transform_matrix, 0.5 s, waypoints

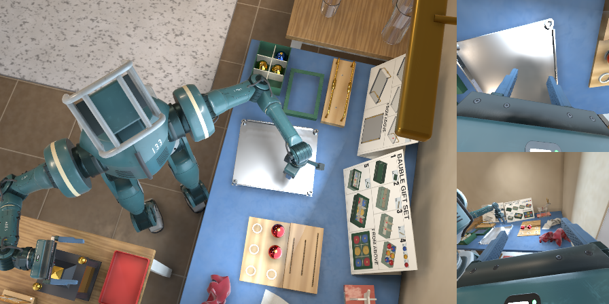R 310 -300 406, 48 88 -7, 88 -48 6, 110. L 284 498 117, 0 0 -100, 51 -86 0, 60. Base. Camera 623 63 1802, -29 14 -95, 44 90 0
right matrix: -0.018 0.878 0.479 0.310 0.089 -0.476 0.875 -0.300 0.996 0.058 -0.070 0.406; gripper: 0.110
left matrix: 0.859 0.512 -0.001 0.284 0.512 -0.859 0.005 0.498 0.002 -0.004 -1.000 0.117; gripper: 0.060
base: 0.000 0.000 0.000

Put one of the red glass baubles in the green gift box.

right matrix: -0.018 0.878 0.479 0.310 0.089 -0.475 0.875 -0.300 0.996 0.058 -0.070 0.406
left matrix: 0.992 0.127 0.004 0.437 0.127 -0.992 0.001 0.369 0.004 -0.001 -1.000 0.113
